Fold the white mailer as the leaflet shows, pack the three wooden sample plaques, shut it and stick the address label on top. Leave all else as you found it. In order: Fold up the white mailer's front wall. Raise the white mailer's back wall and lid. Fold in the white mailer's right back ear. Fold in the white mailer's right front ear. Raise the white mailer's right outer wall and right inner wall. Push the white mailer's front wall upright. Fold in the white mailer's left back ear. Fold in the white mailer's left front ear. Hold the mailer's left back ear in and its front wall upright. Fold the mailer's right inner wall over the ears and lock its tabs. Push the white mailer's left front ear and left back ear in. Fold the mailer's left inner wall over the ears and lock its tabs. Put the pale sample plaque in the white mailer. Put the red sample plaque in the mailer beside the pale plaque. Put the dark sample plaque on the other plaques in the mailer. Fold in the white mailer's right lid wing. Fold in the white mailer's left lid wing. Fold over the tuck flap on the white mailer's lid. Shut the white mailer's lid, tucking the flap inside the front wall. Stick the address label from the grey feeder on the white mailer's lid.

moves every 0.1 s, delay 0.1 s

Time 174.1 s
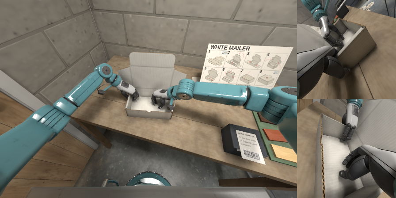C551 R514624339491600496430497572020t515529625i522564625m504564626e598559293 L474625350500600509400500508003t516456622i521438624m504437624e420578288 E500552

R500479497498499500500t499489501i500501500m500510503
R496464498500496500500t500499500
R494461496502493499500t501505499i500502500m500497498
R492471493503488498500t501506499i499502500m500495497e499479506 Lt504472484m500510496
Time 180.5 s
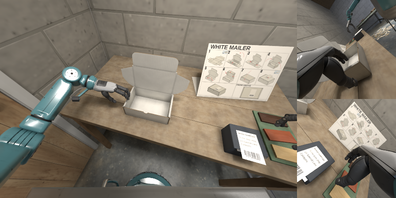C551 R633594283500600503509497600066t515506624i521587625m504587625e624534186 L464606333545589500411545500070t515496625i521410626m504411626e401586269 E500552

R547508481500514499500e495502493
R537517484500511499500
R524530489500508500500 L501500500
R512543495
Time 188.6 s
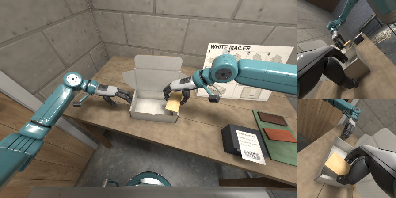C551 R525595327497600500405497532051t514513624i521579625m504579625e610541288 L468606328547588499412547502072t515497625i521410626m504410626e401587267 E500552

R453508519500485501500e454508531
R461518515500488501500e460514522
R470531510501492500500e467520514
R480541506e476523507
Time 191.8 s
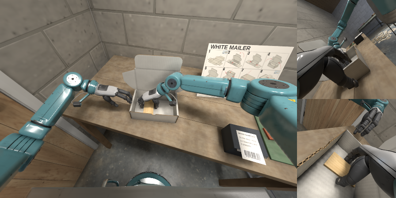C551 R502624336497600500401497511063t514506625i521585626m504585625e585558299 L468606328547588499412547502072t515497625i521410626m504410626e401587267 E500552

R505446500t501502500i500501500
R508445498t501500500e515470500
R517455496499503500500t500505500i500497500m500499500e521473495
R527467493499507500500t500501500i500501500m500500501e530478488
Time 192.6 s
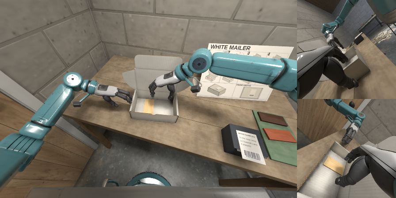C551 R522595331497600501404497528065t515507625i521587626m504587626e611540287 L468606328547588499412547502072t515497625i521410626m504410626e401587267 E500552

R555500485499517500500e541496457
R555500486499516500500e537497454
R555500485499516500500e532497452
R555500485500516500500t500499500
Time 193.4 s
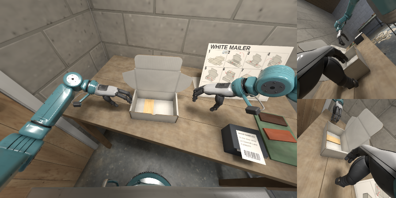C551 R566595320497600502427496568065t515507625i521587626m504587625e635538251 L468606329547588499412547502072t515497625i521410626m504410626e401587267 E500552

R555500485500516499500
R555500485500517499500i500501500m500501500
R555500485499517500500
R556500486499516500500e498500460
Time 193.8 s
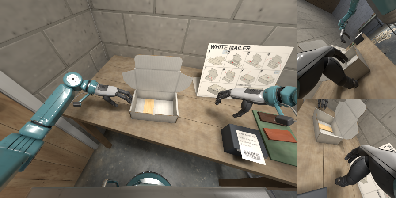C551 R592595313498600503448496585066t515506625i521587626m504587625e638536225 L468606328547588499412547502072t515497625i521410626m504410626e401587267 E500552

R556500486500516499500
R555500486500517499500
R555500485500517500500
R555499485500517500500t500499500
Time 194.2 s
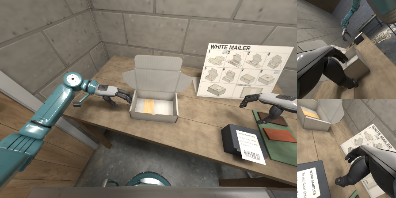C551 R613595308499600503467497594066t515506625i521588626m504588625e636536215 L468606329547588499412547502072t515497625i521410626m504410626e401587267 E500552

R556499486500517499500e494501480
R556500486500516499500e495503484
R555500486500516500500e496502488
R554501485499516500500e498500494
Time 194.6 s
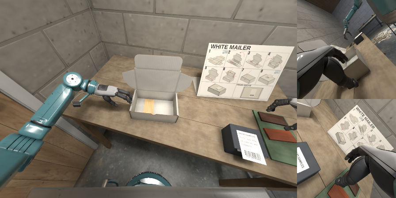C551 R636594302500600504491496599067t515506625i521588626m504588625e634536206 L468606328547588499412547502072t515497625i521410626m504410626e401587267 E500552

R546509487499514499500e499501497
R536520491500511499500
R522535495500507499500
R509547498
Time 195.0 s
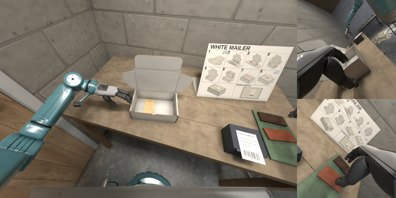C551 R656599297500600503511497599067t515506625i521588626m504588625e633537204 L468606329547588499412547502072t515497625i521410626m504410626e401587267 E500552

R502536499
R500515499
R500502499
hold
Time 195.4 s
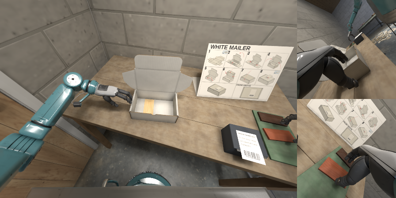C551 R658612296501600503513497599067t515506625i521588626m504588625e634538208 L468606329547588499412547502072t515497625i521410626m504410626e401587267 E500552

hold
R499513500t500499500i500502500m500502500
R499526500500499500500
R499529500
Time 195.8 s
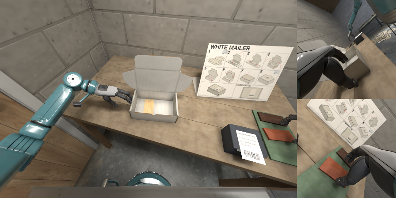C551 R658614296501600503513497599068t515506625i522588626m504588625e635538209 L468606329547588499412547502072t515497625i521410626m504410626e402587267 E500552

R500523500t500499500
R500513499
hold
Rt500506500i500496500m500494500
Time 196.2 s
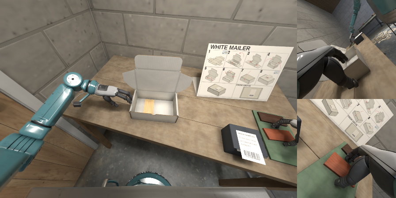C551 R658623296501600503512497599070t515504624i522589626m504589625e636539213 L469606329547588499412547502072t515497625i521410626m504410626e402587268 E500552

R500504499t500511500i500490500m500489500
Rt500512500i500489500m500488500
Rt500512500i500490500m500495500
Rt499512500i500495500m500495500
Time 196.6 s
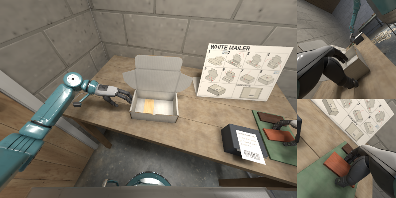C551 R658623296501600502513498599059t516507624i522581626m504580625e636539213 L469606329547588499412547502072t515497625i521410626m504410626e402587268 E500552

Rt500504500m500499500
Rt500511500i499495499m500497499
Rt501518499i499490498m500495499
Rt501521498i499490498
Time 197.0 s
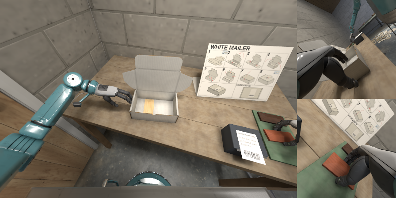C551 R659623296501600502512498599052t515508625i521575625m504576625e636539213 L469606329547588499412547502072t515497625i521410626m504410626e402587268 E500552

Rt501522498i500490498m500495499
R499500501m500495499
R499492501t501522497i500489498m500494499
R499485501e497501489
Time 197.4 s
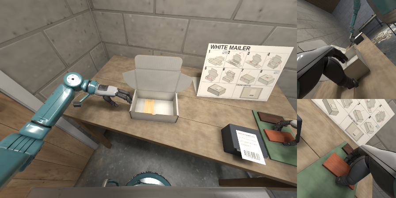C551 R658623296501600502512498599051t515509625i521575625m504575625e636539213 L468606329547588499412547502072t515497625i521410626m504410626e401587267 E500552

R500481500
R500485500
R500492500
hold
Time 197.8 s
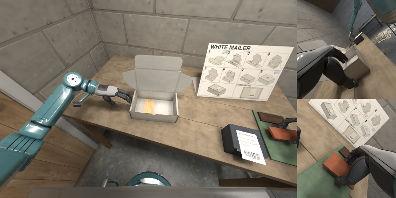C551 R658616296501600503512497599051t516510624i521575625m504576625e635539209 L468606328547588499412547502072t515497625i521410626m504410626e401587267 E500552

R500500500
hold
R500497500
R500479500
R499460500500499500500
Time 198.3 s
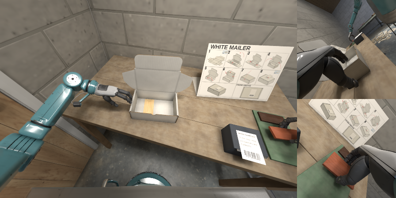C551 R658615296501600503512497599051t516510624i521575625m504576625e635539209 L468606328547588499412547502072t515497625i521410626m504410626e401587267 E500552

R495454501500498500500
R487460504500496500500
R476472508500492500500
R464482511500487501500
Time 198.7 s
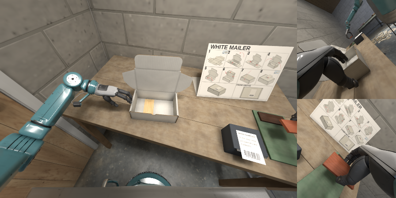C551 R654597297501600503508496600051t516510624i521575625m504576625e633536204 L468606329547588499412547502072t515497625i521410626m504410626e401587267 E500552

R454492514500484501500e502503505
R448498516500482500500e504503511
R445500516500481500500e505501516
R444501516500480501500e506500520
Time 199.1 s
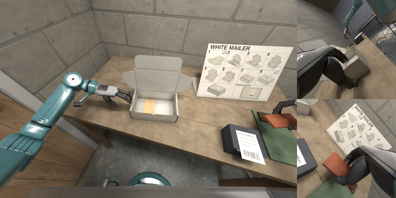C551 R632595304500600503481497598051t516510624i521575625m504576625e634537208 L468607329547588499412547502072t515497625i521410626m504410626e402587268 E500552

R444501516500480501500e506502523
R445500516500481501500e506502526
R445501516500481500500e506503530
R445500517500481500500
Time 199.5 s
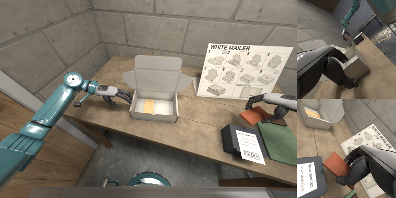C551 R608595310499600503454497589051t516510624i521575625m504576625e637537219 L468606329547588499412547502072t515497625i521410626m504410626e402587267 E500552

R445500516500481501500
R445501516500481501500
R445501517500480500500
R445501516500480500500
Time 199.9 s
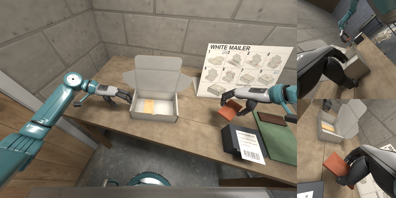C551 R588595316498600502434497575051t516510624i521576625m504576625e638537232 L468606329547588499412547502072t515497625i521410626m504410626e401587268 E500552

R445501516500481501500
R445500516500481501500t500521498m501493498
R445500516500481500500
R445500516500481500500
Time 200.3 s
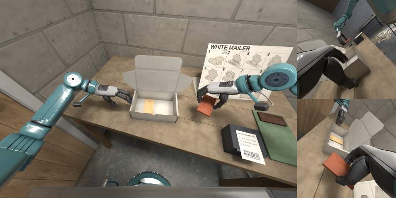C551 R564595322497600501415497553051t515510624i521575625m504576625e634538254 L468606329547588499412547502072t515497625i521410626m504410626e401587267 E500552

R445500517501481501500e472501552
R445501516501481501500e468501550
R447503515500482500500e464503547
R450507514500483500500e462507541
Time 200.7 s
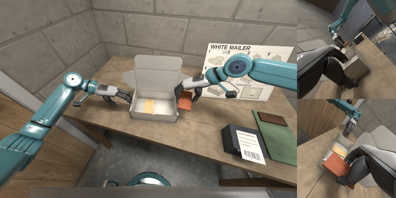C551 R541595329497600500404497527051t515510624i521575625m504576625e622539276 L468606328547588499412547502072t515497625i521410626m504410626e401587267 E500552

R459518512501487500500
R468530508501492501500
R479542504500496501500
R486546502
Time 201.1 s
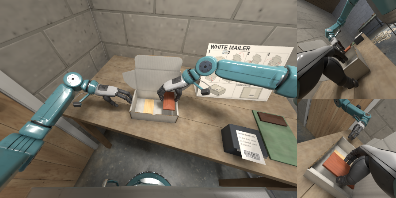C551 R524607333497600500401497510051t515510624i521575625m504576625e605547291 L468606329547588499412547502072t515497625i521410626m504410626e402587267 E500552

R492541501e488519505
R496532501
R499525500
R500519500
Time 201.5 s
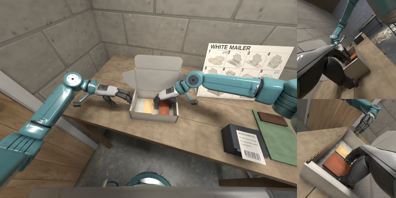C551 R521622333496600500401496510051t515510624i521575625m504576625e601554292 L468606328547588499412547502072t515497625i521410626m504410626e401587267 E500552

R500511500t502521497
hold
hold
R500500500
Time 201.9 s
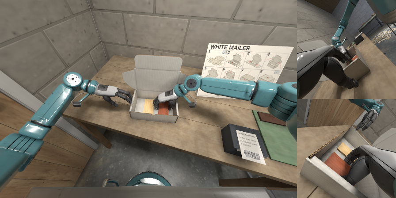C551 R521624334497600500401497510051t515510624i521575625m504576625e601555292 L468606329547588499412547502072t515497625i521410626m504410626e401587268 E500552

R500500500
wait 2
Rt502519498i500490498m500493498
R500501500t501516499i500491499m499494499
R500502499t501513499i500493499m500496499
Rt500505500i500497500m500498500
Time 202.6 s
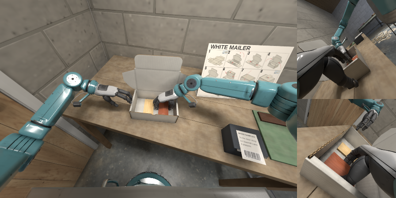C551 R521624334496600500401496510051t516510624i522576625m504576625e601555292 L468606328547588499412547502072t515497625i521410626m504410626e401587267 E500552

Rt500499500i499500500m501500500
Ri500501500m500501500
Rt500498500i500502500m500502500
Rt500497500i500502500m500502500
Rm500502500
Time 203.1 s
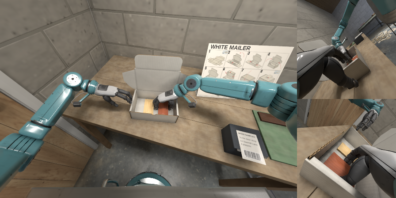C551 R521624334497600500401497510054t515509624i521578626m504578626e601555292 L468606328547588499412547502072t515497625i521410626m504410626e401587267 E500552

Rt501496500i500501500
Rt501496500
Rt501494500i500506500m500505500
hold
hold
